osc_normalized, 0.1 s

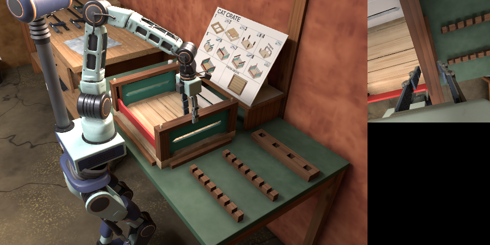R 362 -207 216, 7 0 -100, -1 -100 0, 54. Base. Camera -309 -1140 1001, 46 67 -58, 83 -56 0

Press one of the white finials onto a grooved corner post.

[0.010, 0.012, 0.090, 0.000, 0.000, 0.000, 0.22, 0.000, 0.000, 0.000]
